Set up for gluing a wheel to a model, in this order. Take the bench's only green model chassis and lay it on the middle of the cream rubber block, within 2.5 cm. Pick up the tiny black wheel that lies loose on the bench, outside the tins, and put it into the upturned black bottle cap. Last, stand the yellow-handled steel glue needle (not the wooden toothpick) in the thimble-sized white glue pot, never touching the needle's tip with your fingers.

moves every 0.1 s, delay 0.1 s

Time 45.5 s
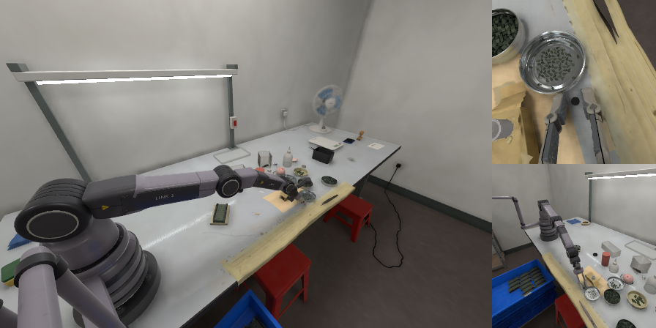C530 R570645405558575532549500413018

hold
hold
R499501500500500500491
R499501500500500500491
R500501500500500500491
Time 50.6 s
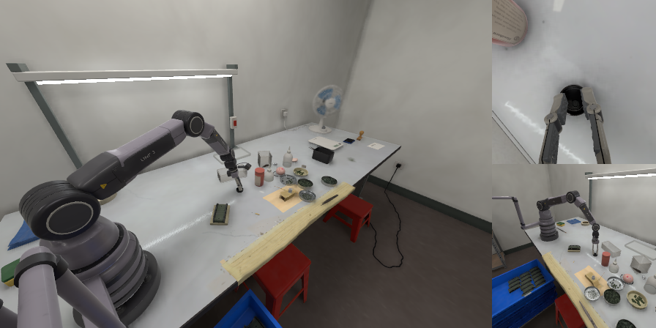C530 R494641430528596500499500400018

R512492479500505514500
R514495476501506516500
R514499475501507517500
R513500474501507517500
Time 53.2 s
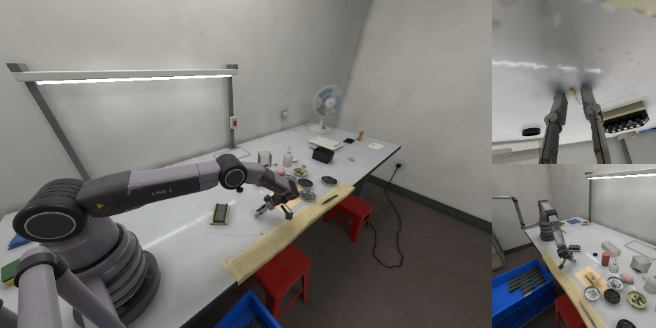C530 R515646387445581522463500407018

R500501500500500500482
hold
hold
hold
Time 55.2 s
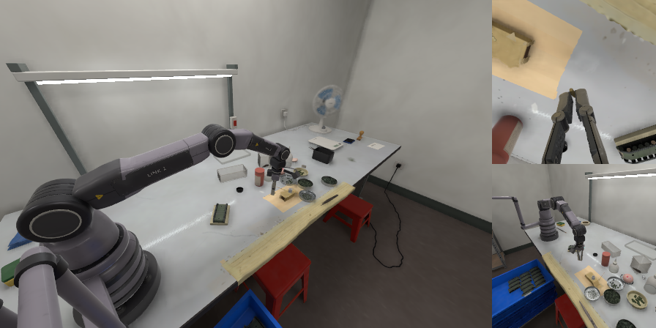C530 R533625401499600500478500402005

R517493515497495482500
R518495514498496482500
R518495514498496482500
R518497514497495482500
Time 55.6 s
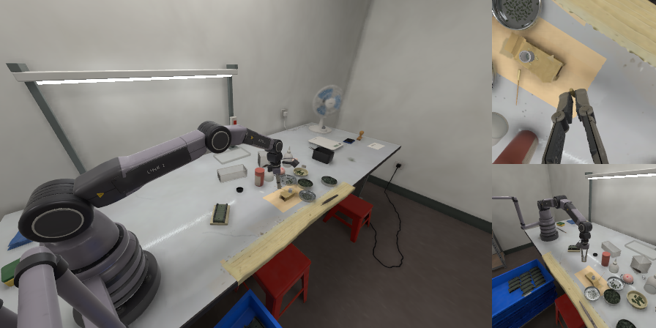C530 R541622408525597496485500401005

R519499515498495482500
R519501515499495482500
R519502515499495482500
R519503514499496482500
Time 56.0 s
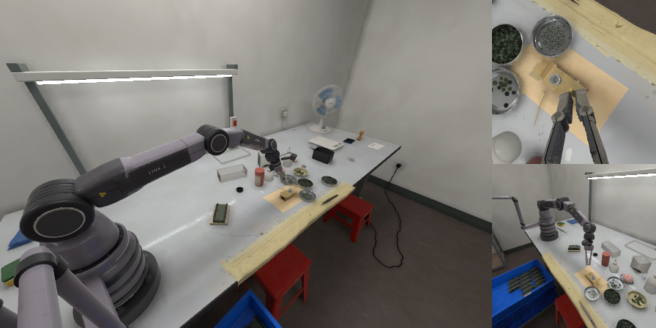C530 R548621414550587496492500400005

R518503513499496483500
R515503512500496486500
R510502508500497490500
R505501504
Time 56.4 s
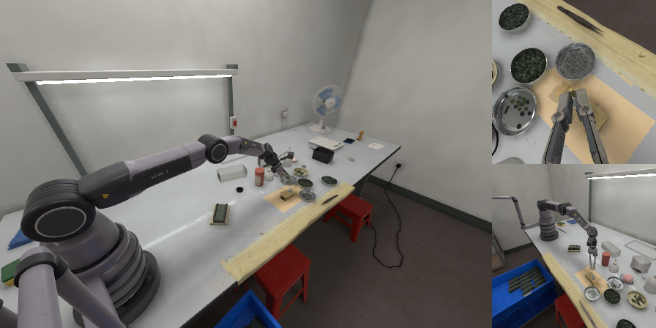C530 R556622419569572498498500400005

hold
hold
hold
R501505500
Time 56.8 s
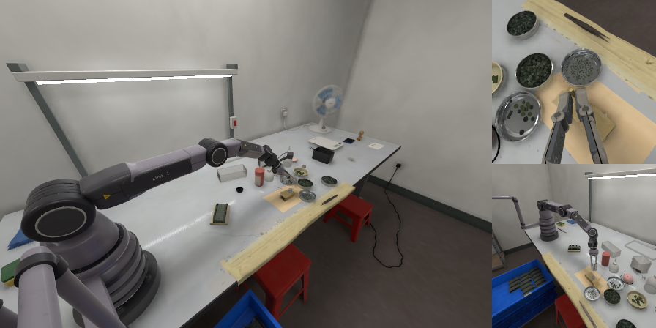C530 R557622420572569499499500400005

R501510500
R500514500
R499514500
R498515500
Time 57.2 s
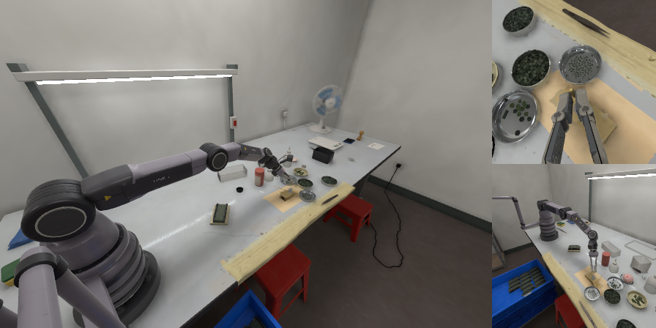C530 R557626420572570499499500400005

R498514500
R498514500
R499512500
R499508500
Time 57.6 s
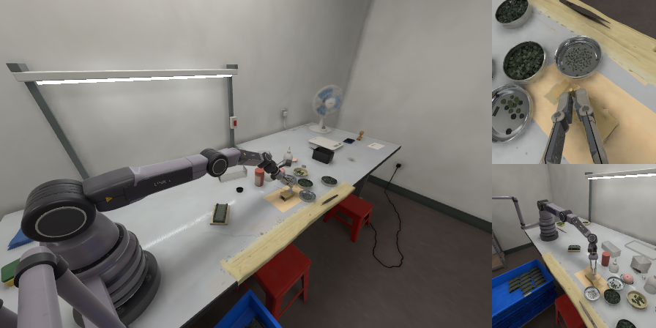C530 R556632420572570499499500400005

hold
hold
hold
hold
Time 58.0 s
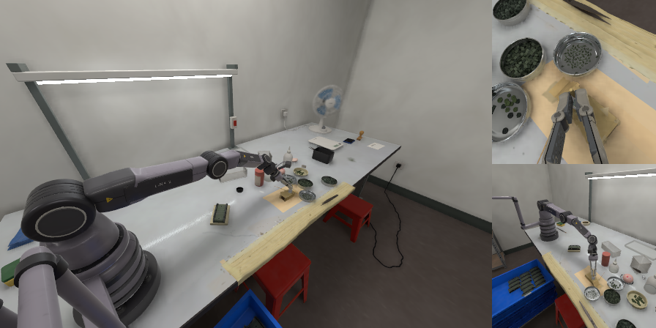C530 R556634420572570499499500400005

R500500500500500500514
hold
hold
hold
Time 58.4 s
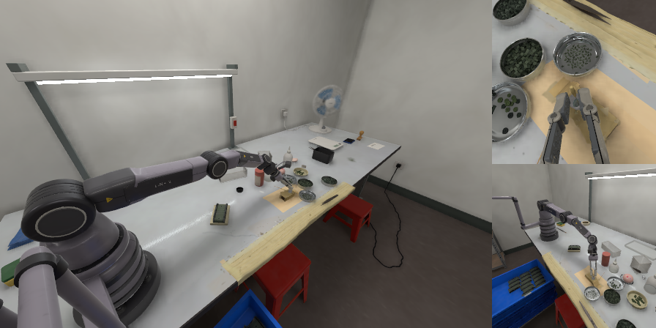C530 R556634420572570499499500400015

hold
hold
R498497500
R494493500
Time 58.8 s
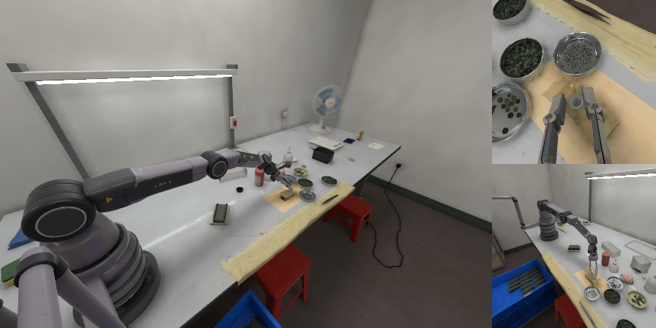C530 R556634420572570499499500400020

R488487500500500500525
R483482500
R480478500
R480476500
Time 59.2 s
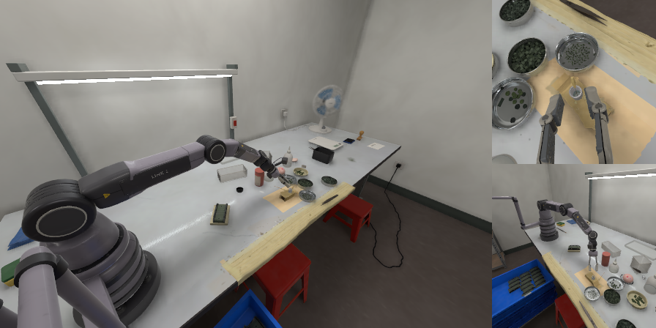C530 R551628420572570499499500400030

R483478500
R487483500
R492490500
hold
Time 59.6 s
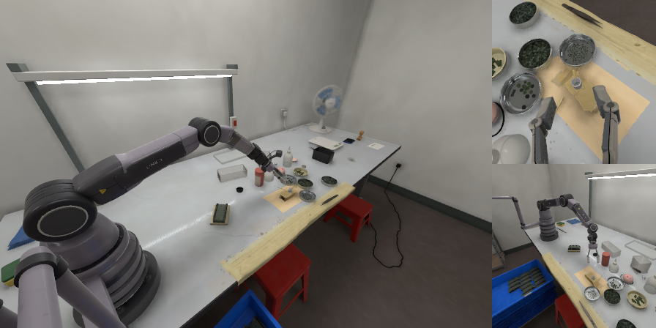C530 R544620420572570499499500400045

hold
hold
R500500500
hold
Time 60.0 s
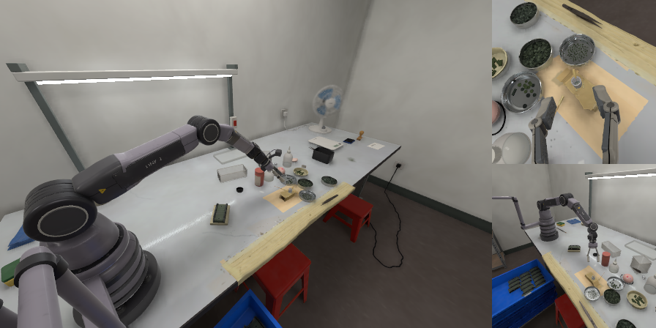C530 R544619420572570499499500400045

hold
hold
hold
hold
